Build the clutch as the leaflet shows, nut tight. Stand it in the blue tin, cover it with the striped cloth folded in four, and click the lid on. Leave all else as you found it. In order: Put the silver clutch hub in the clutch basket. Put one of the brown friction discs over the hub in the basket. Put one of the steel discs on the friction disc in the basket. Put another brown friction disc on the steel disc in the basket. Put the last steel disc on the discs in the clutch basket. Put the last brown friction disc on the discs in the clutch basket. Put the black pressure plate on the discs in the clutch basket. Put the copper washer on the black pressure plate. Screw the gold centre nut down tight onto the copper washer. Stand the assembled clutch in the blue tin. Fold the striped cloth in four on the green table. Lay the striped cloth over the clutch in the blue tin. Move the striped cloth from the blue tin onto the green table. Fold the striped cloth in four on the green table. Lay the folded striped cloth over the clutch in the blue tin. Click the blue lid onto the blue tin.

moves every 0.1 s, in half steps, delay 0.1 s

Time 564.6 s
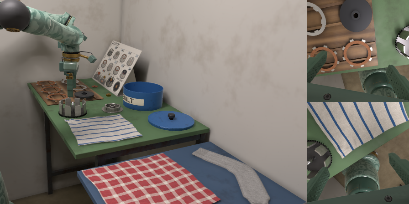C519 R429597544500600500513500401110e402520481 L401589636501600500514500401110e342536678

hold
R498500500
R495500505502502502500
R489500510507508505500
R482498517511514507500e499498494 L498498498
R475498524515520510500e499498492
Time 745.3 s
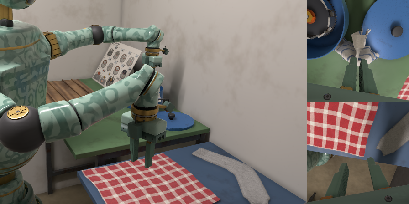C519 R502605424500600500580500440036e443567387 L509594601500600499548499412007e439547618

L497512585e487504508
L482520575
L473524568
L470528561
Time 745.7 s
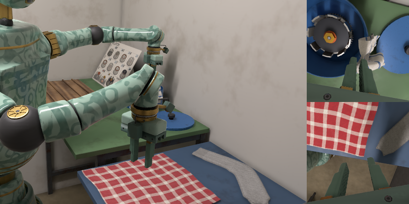C519 R502605425500600500580500440036e443567387 L508598620501600499549499413007e435548620

L467534557
L470536548
L474538544
L477540539
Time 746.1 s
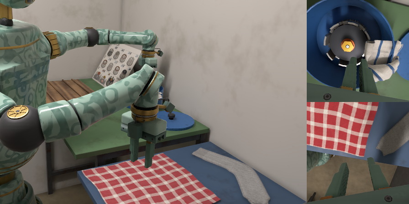C519 R502605425500600500580500440036e443567387 L503605630501600499549499413007e429551623

L477542537
L478538533
L480534531
L485526524
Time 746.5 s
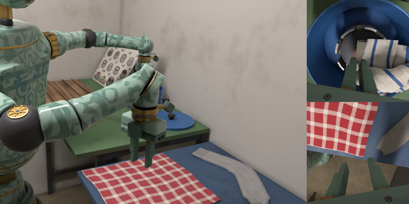C519 R502605425500600500580500440036e443567387 L498613637501600500549499413007e427553624

L488520518
L493510511
hold
hold
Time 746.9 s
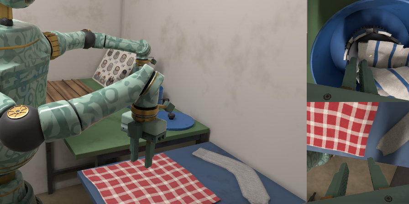C519 R502605425500600500580500440036e443567387 L497617641501600500549499413007e426553624

hold
hold
hold
hold
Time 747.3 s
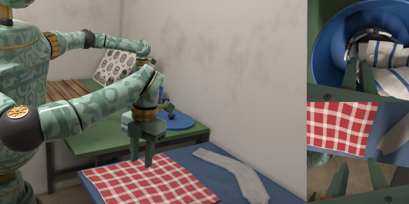C519 R502605425500600500580500440036e443567387 L497617641501600500549499413007e426553624

hold
hold
hold
hold
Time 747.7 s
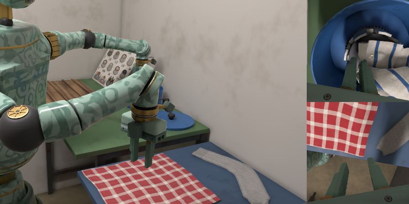C519 R502605425500600500580500440036e443567387 L497617641501600500549499413007e426553624

hold
hold
hold
hold
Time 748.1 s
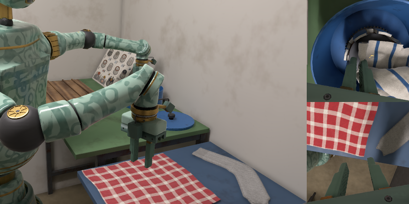C519 R502605425500600500580500440036e443567387 L497617641501600500549499413007e426553624

L498498500
R498490500e498482498 L498490500e498494500
R498474500e496456497 L498476500e498482500
R498456500e492436499 L498460500e498470498
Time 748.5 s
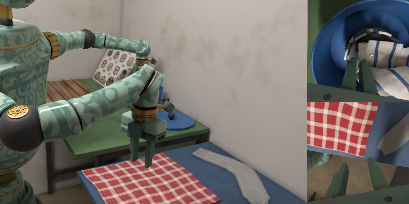C519 R502604425500600500580500440036e442562387 L497616641501600500549499413007e426552624

R498446500500500498500e490428501 L498448500e498464498
R498444500e491430505 L498446500e498464498
R498452500e491440507 L500452500e498462498
R498458500e491448509 L500458500e498462498
